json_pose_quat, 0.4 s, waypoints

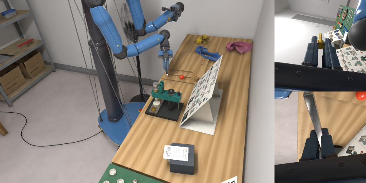R 401 8 908, 14 -30 -94, 91 40 0, 11. L 396 113 1220, 0 -100 0, 0 0 -100, 14. Base. Camera 816 -1214 1717, -38 69 -61, 91 41 -10
{"right": {"position": [0.401, 0.008, 0.908], "rotation": [0.141, 0.539, 0.826, -0.090], "gripper": 0.011}, "left": {"position": [0.396, 0.113, 1.220], "rotation": [0.000, -0.003, 0.706, -0.708], "gripper": 0.014}, "base": [0.000, 0.000, 0.000]}

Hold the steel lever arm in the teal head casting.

{"right": {"position": [0.397, -0.112, 0.974], "rotation": [0.163, 0.321, 0.931, -0.059], "gripper": 0.000}, "left": {"position": [0.423, 0.011, 1.149], "rotation": [0.001, -0.003, 0.707, -0.708], "gripper": 0.000}}
